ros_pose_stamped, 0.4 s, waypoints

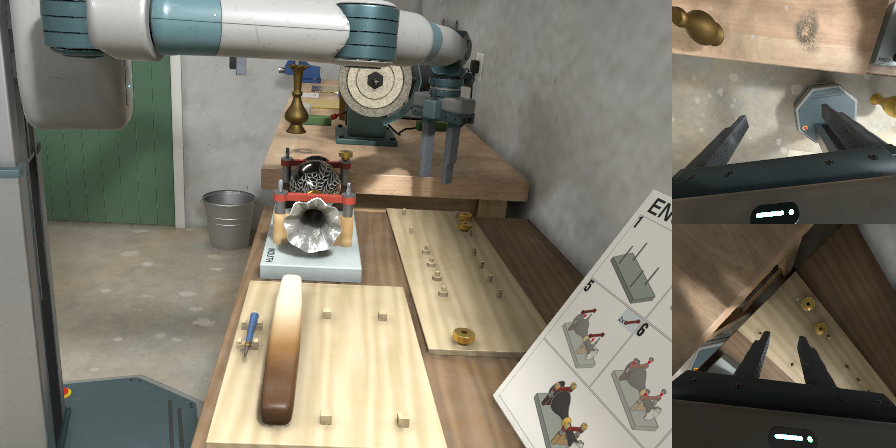R 743 -117 912, 0 0 -100, 41 -91 0, 49. L 380 332 1078, 0 0 -100, 0 -100 0, 128. Base. Camera 180 -1302 1237, 27 91 -33, 96 -26 5
right_pose: {position: {x: 0.7434, y: -0.1171, z: 0.9118}, orientation: {x: -0.977, y: -0.212, z: 0.002, w: 0.000}}
right_gripper: {position: 0.0486}
left_pose: {position: {x: 0.3802, y: 0.3317, z: 1.0779}, orientation: {x: 1.000, y: 0.000, z: -0.001, w: 0.000}}
left_gripper: {position: 0.1280}
base: {forward: 0.0000, left: 0.0000, turn_left: 0.000}

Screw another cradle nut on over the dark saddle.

right_pose: {position: {x: 0.7885, y: -0.1252, z: 0.8888}, orientation: {x: -0.896, y: -0.445, z: 0.001, w: 0.001}}
